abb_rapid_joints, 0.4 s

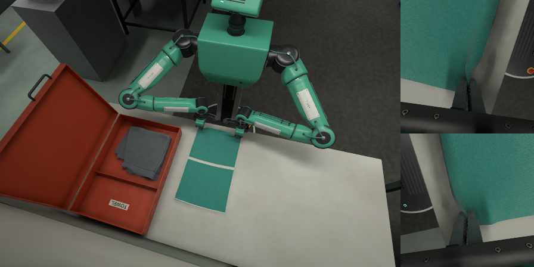R joints 71 34 -112 136 -132 82 18, 321 -106 815, 11 1 -99, 99 1 11, 4. L joints 66 39 -107 137 47 -84 14, 324 123 816, 12 -1 -99, -99 0 -12, 4. Torso joints 657. Base. Camera 898 87 1944, -42 -15 -89, -26 96 -4
T_ROB_R: MoveAbsJ [70.7,34.0,-111.9,135.8,-131.8,81.9,18.5], vmax, fine, tool0;
T_ROB_R: g_MoveTo 4.0;
T_ROB_L: MoveAbsJ [66.1,38.5,-107.2,136.6,46.6,-84.2,14.2], vmax, fine, tool0;
T_ROB_L: g_MoveTo 4.2;
Set_torso [657.2];
Set_base [0.0,0.0,0.0];

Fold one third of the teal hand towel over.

T_ROB_R: MoveAbsJ [73.2,34.6,-109.4,136.0,-125.9,82.2,16.5], vmax, fine, tool0;
T_ROB_R: g_MoveTo 5.2;
T_ROB_L: MoveAbsJ [68.5,38.9,-104.6,136.9,52.4,-84.8,12.7], vmax, fine, tool0;
T_ROB_L: g_MoveTo 0.0;
Set_base [0.0,-0.1,0.0];
